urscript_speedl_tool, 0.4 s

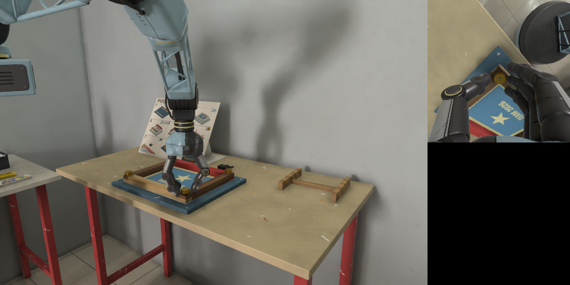R -96 366 901, -2 100 -1, -100 -2 -8, 33, tips 0 -28 176, 30 25 178, 0 28 179, -30 25 178. Camera 433, -1 25 97, 100 2 0

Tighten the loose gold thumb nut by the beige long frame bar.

speedl(in_tool([-0.003, 0.000, 0.000, 0.00, 0.04, -1.61]), a=5)
rq_move(202)
set_thumb([0.000, 0.000, 0.000])
set_index([0.000, 0.000, 0.000])
set_middle([0.000, 0.000, 0.000])
set_ring([0.000, 0.000, 0.000])
